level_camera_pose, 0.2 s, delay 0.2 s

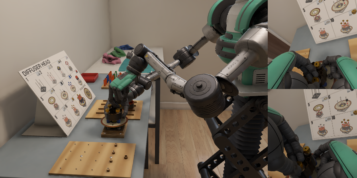R -86 418 843, -8 51 -86, -100 -1 9, 34, tips 18 13 124, 16 80 125, 6 44 71, -10 41 63, -22 39 57. L -66 364 840, 0 100 2, 91 0 42, 8, tips 15 -35 124, 23 -58 124, 6 -57 125, -10 -42 56, -22 -42 51. Base. Camera 1296, -1 34 94, 100 2 0
R478604461492551414400499509034t500500500i500500500m500500500r500500500l500500500 L484591460500600502591500542008t500500500i500500500m500500500r500500500l500500500 B500500500

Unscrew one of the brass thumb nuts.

R478605461492551415400499509034t497500500i499498500m500500502 L483591460500600501564500577000t501488496i499505498m500505498
